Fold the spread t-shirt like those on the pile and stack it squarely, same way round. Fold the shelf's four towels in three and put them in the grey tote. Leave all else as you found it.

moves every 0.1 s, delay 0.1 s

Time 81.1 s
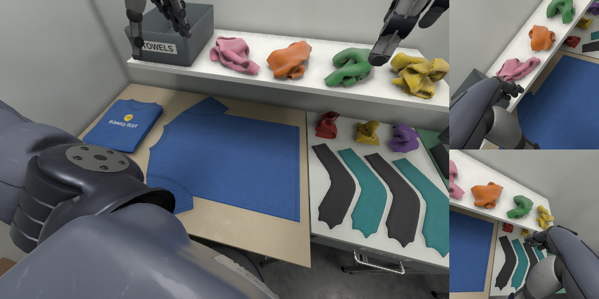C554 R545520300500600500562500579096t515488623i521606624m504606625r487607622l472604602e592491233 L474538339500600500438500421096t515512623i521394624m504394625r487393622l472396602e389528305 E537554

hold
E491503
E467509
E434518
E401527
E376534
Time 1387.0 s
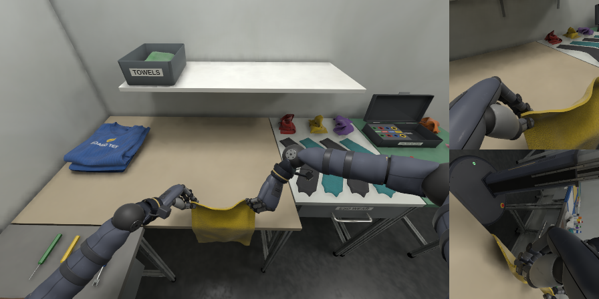C543 R529643332446580524484519403000t516545623i522552626m505549625r488547622l473549609e610570297 L474643334556582509485521403000t515462625i522447626m506450625r487453622l472451609e396623242 E500543

R501500528504503500500 L500500529
R501500528505503500500 L500500529500500501500
R501501528505503500500 L501500529499500501500
R501501528505504500500 L501500529499501502500
R501501528505504500500e490499507 L500500529498501502500
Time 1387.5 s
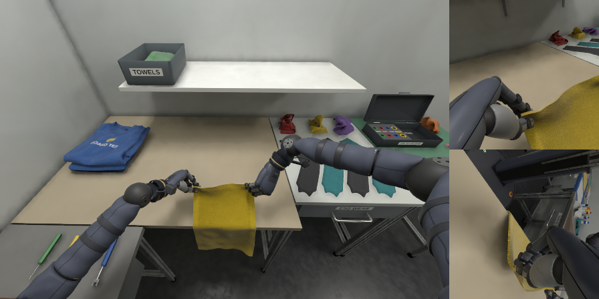C543 R530643347447578533479525406000t516545623i522552626m505549625r488547622l473549609e605571300 L474643348555583509485520403000t515462625i522447626m506450625r487453622l472451609e400623256 E500543

R501501528506504500500 L500500530498501501500
R501501528506504500500 L501501530498501501500
R501502528506503500500 L501501529499501502500
R501501528506503500500 L500501529499501502500
R501502527505504500500e486501508 L500501529498501502500
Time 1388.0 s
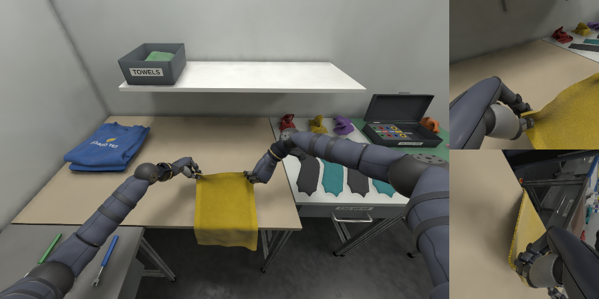C543 R530644364450574544473535410000t516545623i522552626m505549625r488547622l473549609e599572304 L475644365553585504482516403000t515462625i522447626m506450625r487453622l472451609e405620271 E500543

R500502525505504500500 L500501526
R500501523505503499500 L501501523499501501500
R501501516503502499500 L500501517499501501500
R501500510502502500500 L500500511
R500500505 L500500505
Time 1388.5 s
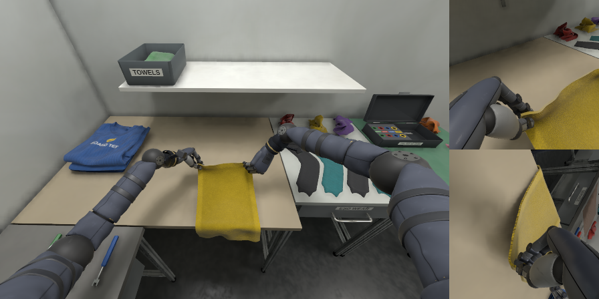C543 R531645376453571552469542415000t516545623i522552626m505549625r488547622l473549609e592574307 L476645378551586501480513403000t515462625i522447626m506450625r487453622l472451609e412616282 E500543

hold
hold
hold
hold
hold
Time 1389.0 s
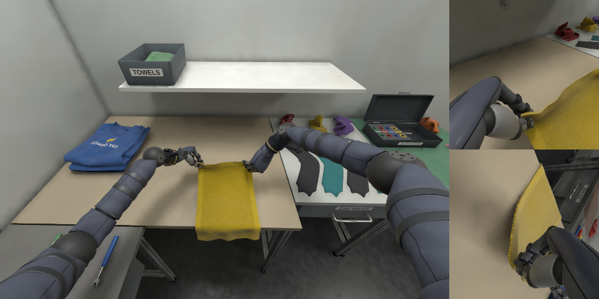C543 R531645378454571554467543416000t516545623i522552626m505549625r488547622l473549609e592574308 L476645380551586501479513403000t515462625i522447626m506450625r487453622l472451609e413616284 E500543

hold
hold
hold
hold
hold
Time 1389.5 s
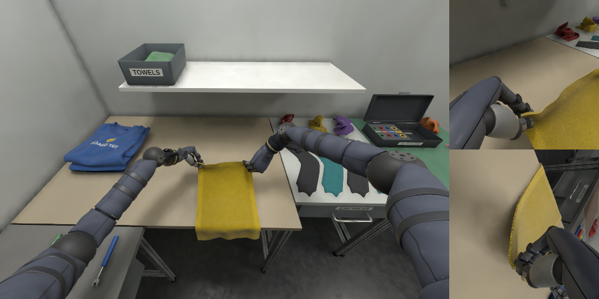C543 R531645378454571554467543416000t516545623i522552626m505549625r488547622l473549609e592574308 L475645380551586501480513403000t515462625i522447626m506450625r487453622l472451609e412616284 E500543

hold
hold
hold
hold
hold
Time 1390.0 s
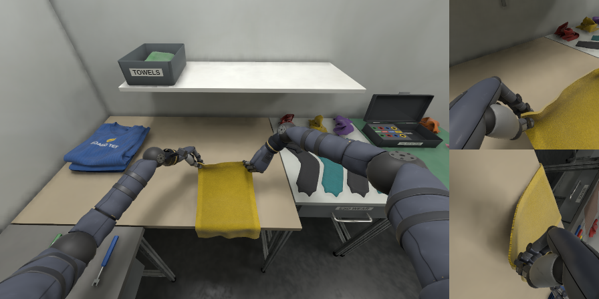C543 R531645378454571554467543416000t516545623i522552626m505549625r488547622l473549609e592574308 L475645380551586501480513403000t515462625i522447626m506450625r487453622l472451609e412616284 E500543

hold
hold
hold
hold
hold
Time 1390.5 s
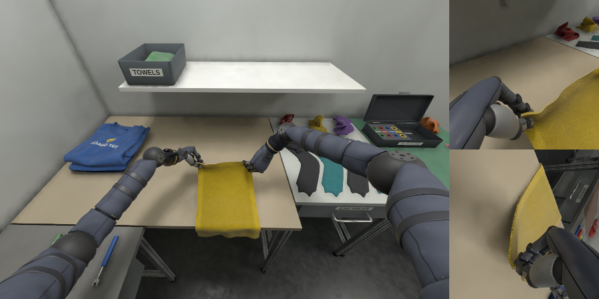C543 R531645378454571554467543416000t516545623i522552626m505549625r488547622l473549609e592574308 L475645380551586501480513403000t515462625i522447626m506450625r487453622l472451609e412616284 E500543

hold
hold
hold
hold
hold
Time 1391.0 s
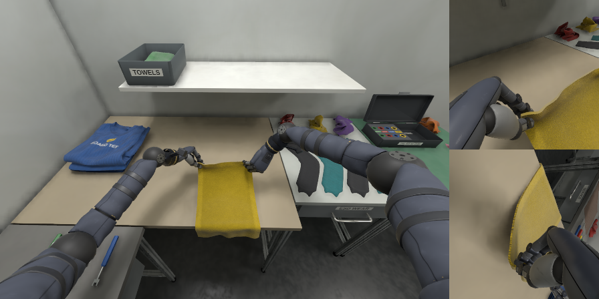C543 R531645378454571554467543416000t516545623i522552626m505549625r488547622l473549609e592574308 L475645380551586501480513403000t515462625i522447626m506450625r487453622l472451609e412616284 E500543

hold
hold
hold
hold
hold
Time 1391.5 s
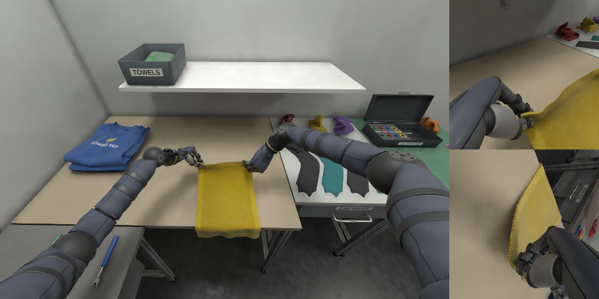C543 R531645378454571554467543416000t516545623i522552626m505549625r488547622l473549609e592574308 L475645380551586501480513403000t515462625i522447626m506450625r487453622l472451609e412616284 E500543

hold
hold
hold
hold
hold
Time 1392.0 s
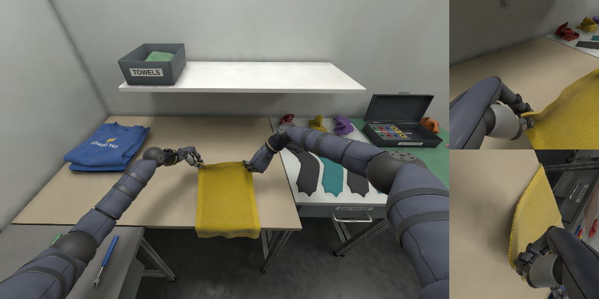C543 R531645378454571554467543416000t516545623i522552626m505549625r488547622l473549609e592574308 L475645380551586501480513403000t515462625i522447626m506450625r487453622l472451609e412616284 E500543

hold
hold
hold
L500500500
R501501504501500500500 L501501504499500501500
R502501508502501500500 L502501509
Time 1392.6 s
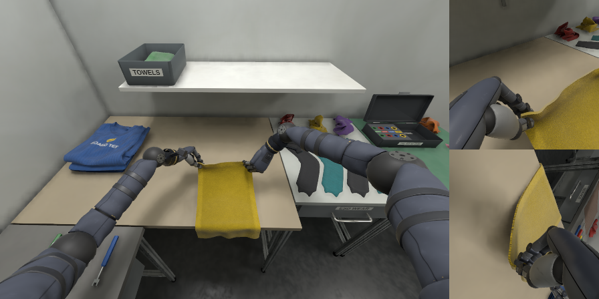C543 R531645378454571554467543416000t516545623i522552626m505549625r488547622l473549609e592574308 L475645380551586501480513403000t515462625i522447626m506450625r487453622l472451609e412616284 E500543

R502501509502501500500 L502500511499501501500
R502501509502501500500 L502500511499501501500
R502501509502502500500 L502501510499501501500
R502501509502502500500 L502501510499501501500
R501500509502501500500 L502501510
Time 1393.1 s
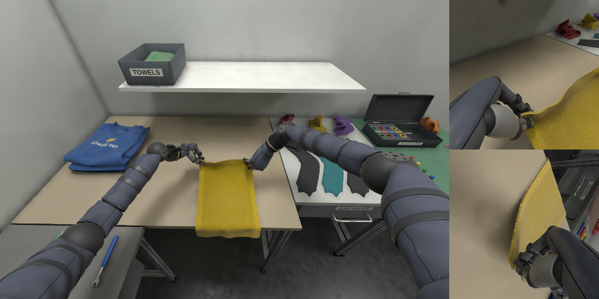C543 R532646383455569557466546418000t516545623i522552626m505549625r488547622l473549609e589575308 L477645385550587498478511403000t515462625i522447626m506450625r487453622l472451609e416613289 E500543

R501501508502501500500 L502500510499501501500
R501501505502501500500
R501500502 L500499502
hold
hold
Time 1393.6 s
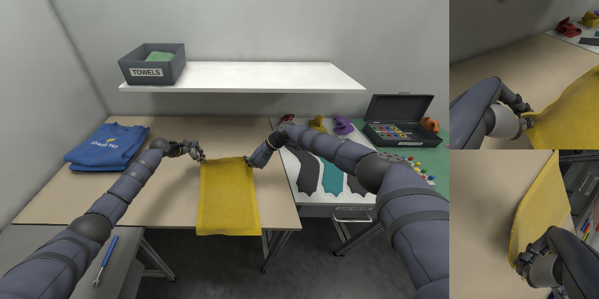C543 R533646386456567560464548420000t516545623i522552626m505549626r488547622l473549609e587576309 L477646389548587496477509403000t515462625i522447626m506450625r487453622l472451609e419611292 E500543

hold
hold
hold
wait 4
R500500497 L500500496502500500500
R500500493501501499500 L500500492504501500500
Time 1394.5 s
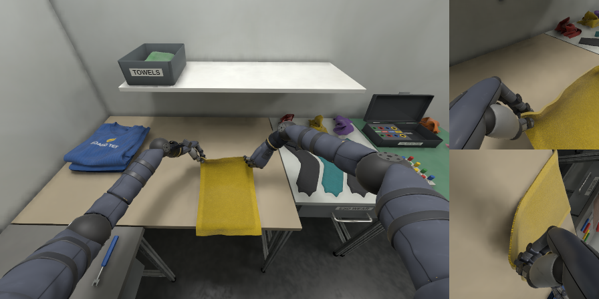C543 R533646386456567560464548420000t516545623i522552626m505549626r488547622l473549609e587576309 L477646389549587497477509403000t515462625i522447626m506450625r487453622l472451609e419611293 E500543

R501500488502501498500e515493496 L500501488507502500500
R501500484503501498500e519491494 L500500484510503500500
R501501481504501498500 L500501479512503500500
R500502479504501497500 L500502477513503500500
R500502479503501497500 L501503477513504499500
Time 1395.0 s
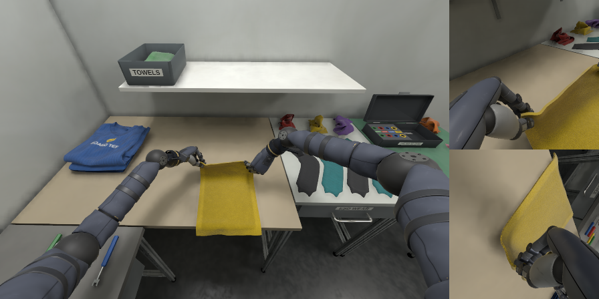C543 R533647379460566564465553423000t516545623i522552626m505549625r488547622l473549609e596573306 L477646381549587510473525407000t515462625i522447626m506450625r487453622l472451609e414616283 E500543

R501503479503500498500 L501503478513504499500
R501504480503500498500 L501504479514504500500
R501505481503500498500e512493493 L501505479514504500500
R500505481504500498500e510492495 L501507480514504500500
R501506482504500498500 L501508481514504499500
